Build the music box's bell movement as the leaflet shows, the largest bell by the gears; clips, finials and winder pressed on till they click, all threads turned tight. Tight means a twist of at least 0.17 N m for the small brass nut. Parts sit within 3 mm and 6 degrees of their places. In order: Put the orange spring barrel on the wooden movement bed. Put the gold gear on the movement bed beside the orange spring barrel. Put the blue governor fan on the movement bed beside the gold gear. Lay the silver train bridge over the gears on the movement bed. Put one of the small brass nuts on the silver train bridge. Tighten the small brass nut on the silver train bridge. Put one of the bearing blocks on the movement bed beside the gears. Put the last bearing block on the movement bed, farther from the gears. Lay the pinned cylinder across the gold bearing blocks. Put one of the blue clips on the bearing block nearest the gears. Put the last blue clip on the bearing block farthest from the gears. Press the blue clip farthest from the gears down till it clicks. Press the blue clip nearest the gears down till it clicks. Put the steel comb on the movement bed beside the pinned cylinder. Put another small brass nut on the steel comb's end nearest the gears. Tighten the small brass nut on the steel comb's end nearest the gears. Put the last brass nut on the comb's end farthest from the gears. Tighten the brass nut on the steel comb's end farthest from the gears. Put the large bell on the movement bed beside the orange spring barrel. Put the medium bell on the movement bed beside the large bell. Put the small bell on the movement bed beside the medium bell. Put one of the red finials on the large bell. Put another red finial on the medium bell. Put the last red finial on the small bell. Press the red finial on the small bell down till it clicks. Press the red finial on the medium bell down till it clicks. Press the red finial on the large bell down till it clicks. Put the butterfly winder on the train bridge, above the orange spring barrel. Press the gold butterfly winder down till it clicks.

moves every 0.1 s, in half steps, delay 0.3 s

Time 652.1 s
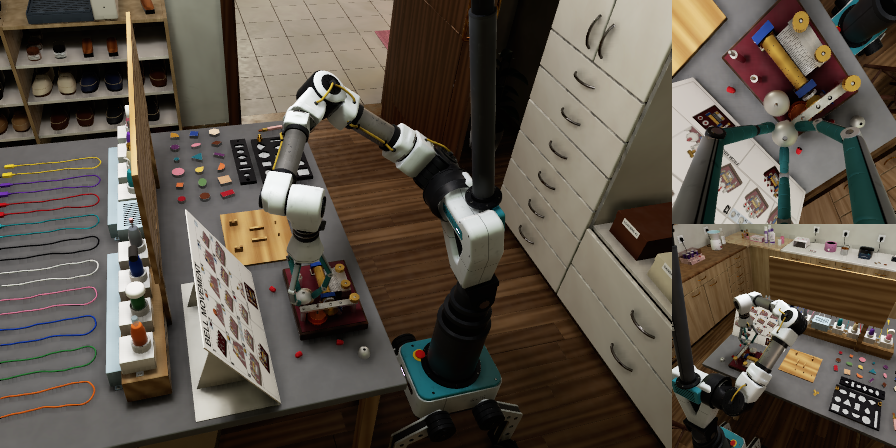C542 R495775490499600499558500419035t500478699i521513699m478513699e502686578

R496538562504500498500
R499542529
R502530506
R501514497
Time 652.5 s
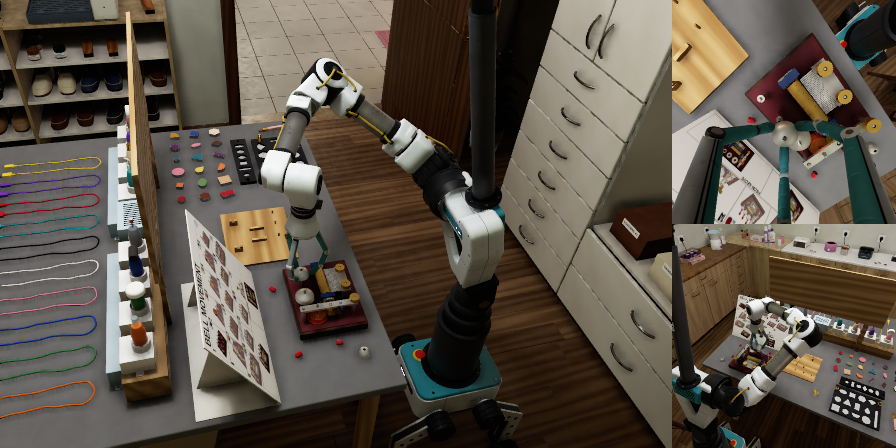C542 R493776510499600499558500418035t500478699i521513699m478513699e504687598

hold
hold
R502500499
R503502501499500503500
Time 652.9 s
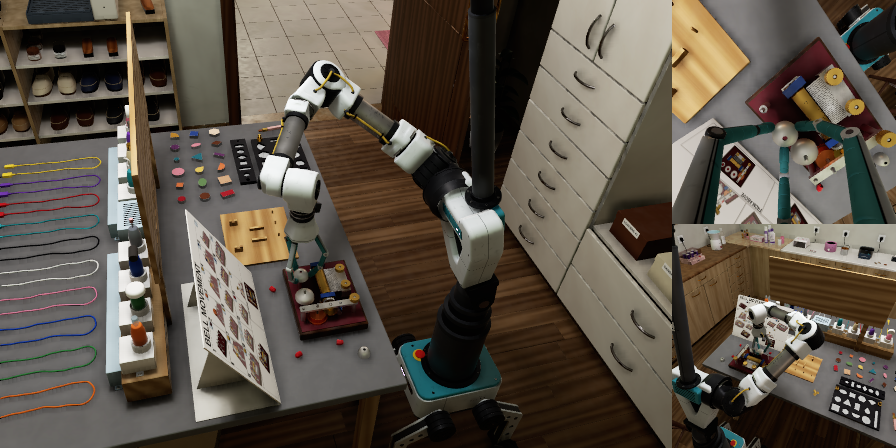C542 R493782514500600500558500418035t500478699i521513699m478513699e503690600

R501504502498500505500
R501506502498500505500
R502508499
R502510499
R502510499
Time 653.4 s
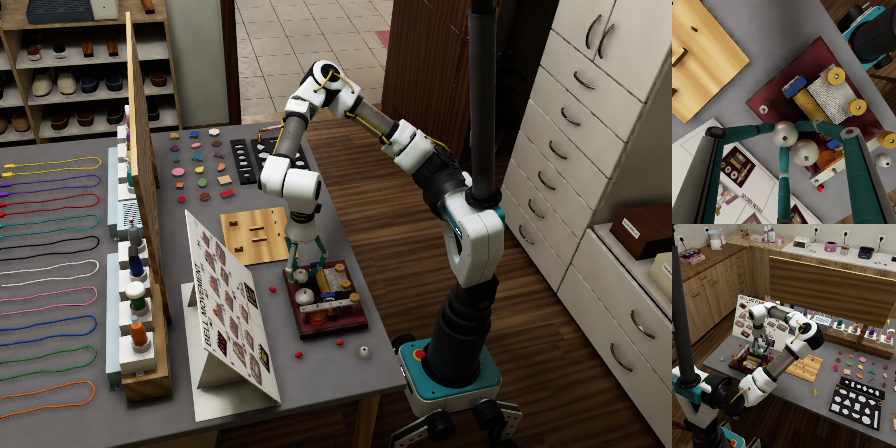C542 R492783514499600500558501418035t500478699i521513699m478513699e503690601

R502510499i491496498m509495498
R504510498
R504510498
R504508498
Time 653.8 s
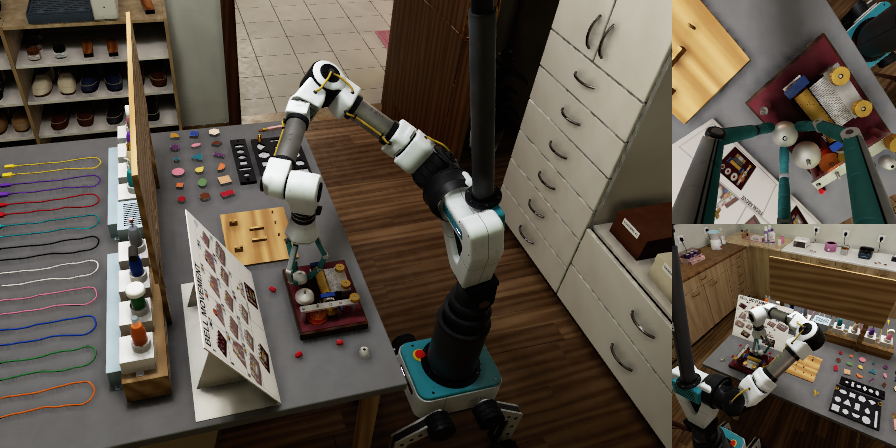C542 R492784514498600499558501418035t500478699i521513699m478513699e503691601

hold
R502502499
hold
hold
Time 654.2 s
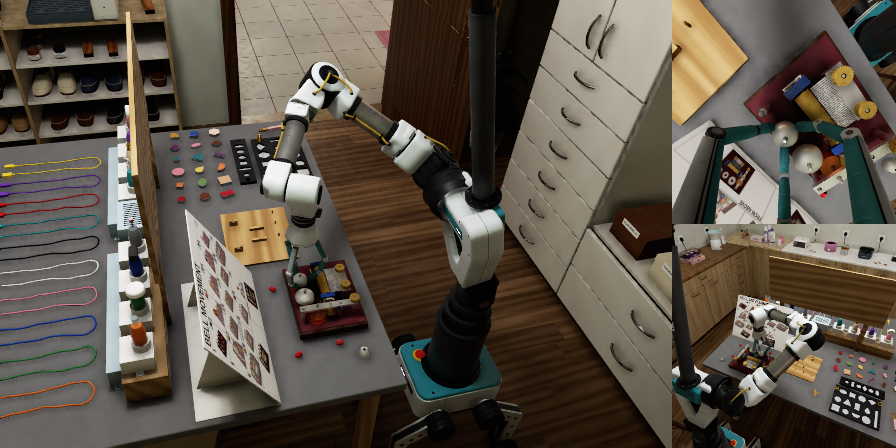C542 R492786514498600499558501418035t500478699i521514699m478513700e502691601

hold
Rt500503500i496497499m505497499
Rt500499500i500499500m500499500
Ri501500500m499500500
Rt500498500i501501500m498501500
Rt500498500i502501500m498501500
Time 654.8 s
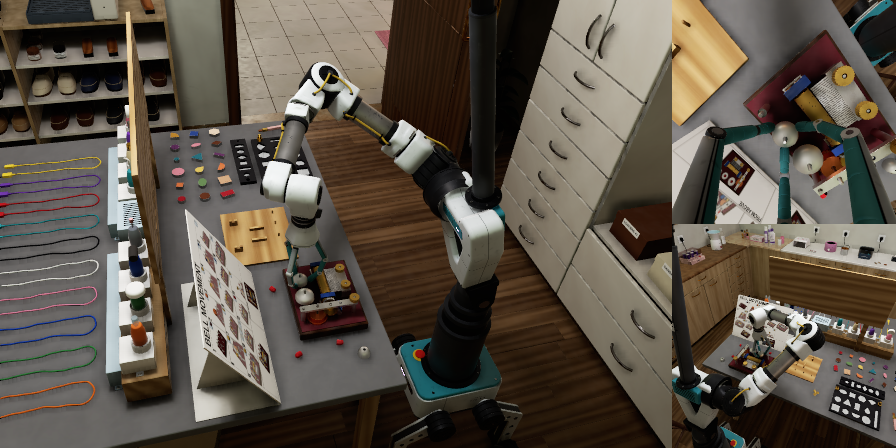C542 R492787515498600499558501418036t500478700i521514699m478514700e502692601

Rt500497500i502502500m498502500
Rt500494500i504502500m497502500
Ri503501500m498501500
Rt500496500m499500500
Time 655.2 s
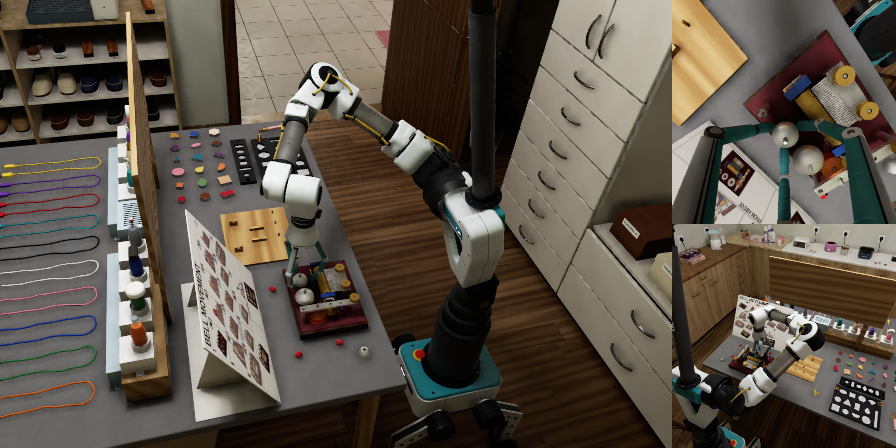C542 R492787515498600499558501418041t500476700i523515699m476515700e502692601

Ri500499500
R503490497
R503478497e506490504
R503468497
R502464499
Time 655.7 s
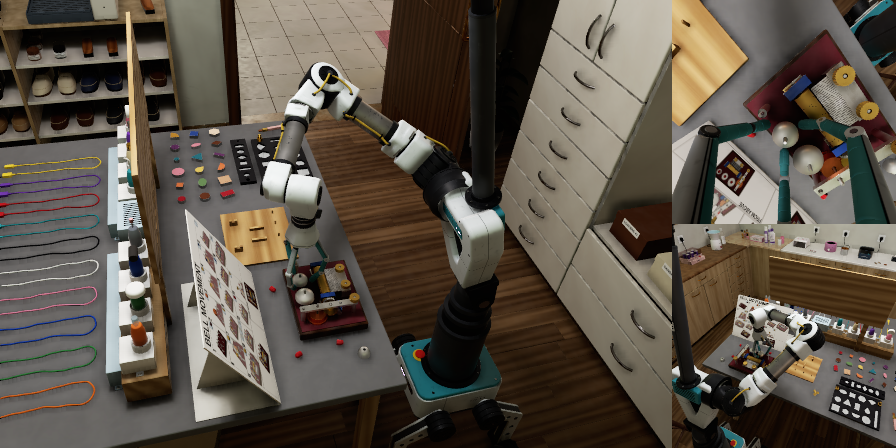C542 R492787515498600499558501418049t500470700i527516699m474516700e502692601

R502472499
hold
R504492498
hold
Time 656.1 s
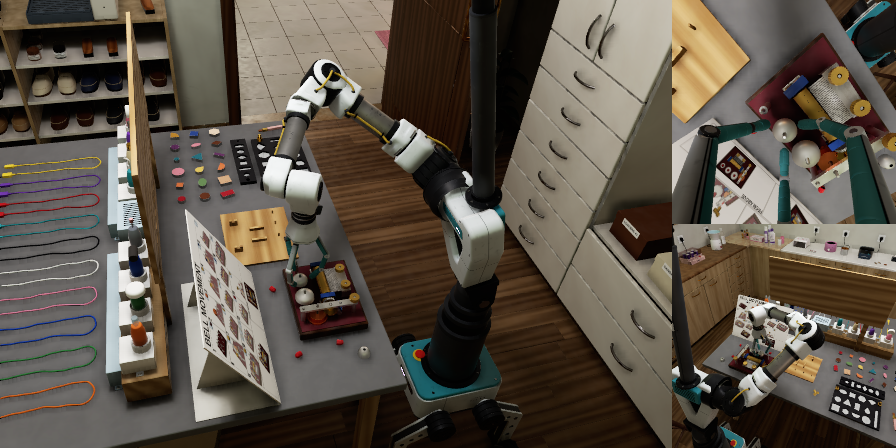C542 R492784514497600499558501418049t500469700i526516699m474516700e503689601

hold
R502498499
R504494498t500503500i498499500m503498500
R508480492500498500500t500504499i496497499m505497499
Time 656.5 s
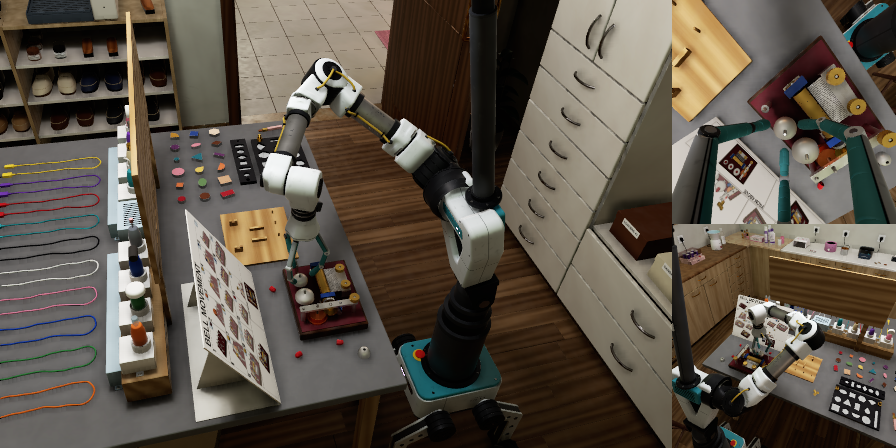C542 R492781514497600499558501418049t500469700i526516699m474516700e504689601

R516464482500494500500t500508498i491495498m509494497
R541462454500486500500t500501500i499499500m502499500
R566470426500476500500m498501501
R587484404502470499500
R596494394502466499500e496482393
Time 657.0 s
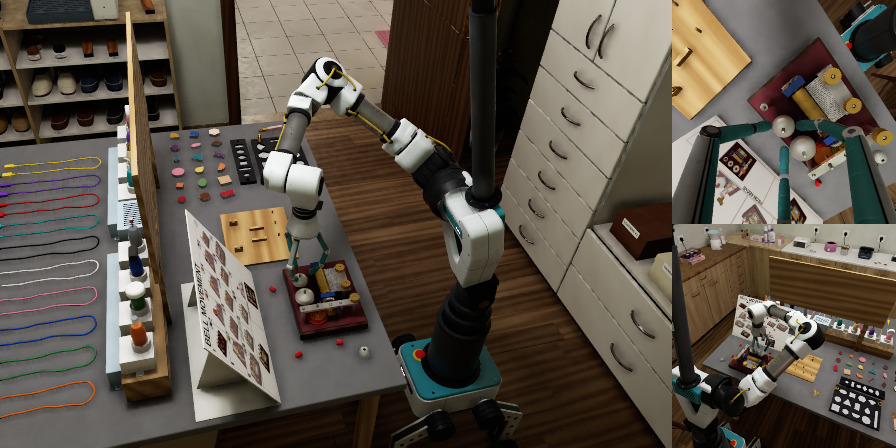C542 R493779513498600499559501419038t500474699i522513698m479513699e504688601

R598510393502466499500e495490387
R597524396499466498500m499500500e497500386
R592542400499468498500
R589556403499468498500
